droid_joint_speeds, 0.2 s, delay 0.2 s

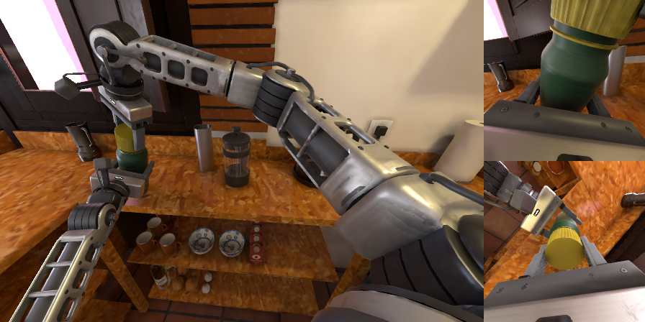R joints 107 23 -85 70 -94 85 -58, 601 -102 249, 42 10 -90, 86 26 43, 61. L joints 42 -8 -32 69 -164 15 -19, 663 -101 147, 82 -57 6, -52 -79 -34, 73. Torso joints 417. Camera 110 -58 415, 66 -55 -50, -64 -77 0

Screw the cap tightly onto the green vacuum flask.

[-0.01, -0.01, 0.03, 0.00, -0.01, 0.02, 1.98, 0.54, 0.00, 0.00, 0.00, 0.00, 0.00, 0.00, 0.00, 0.43, -0.001]
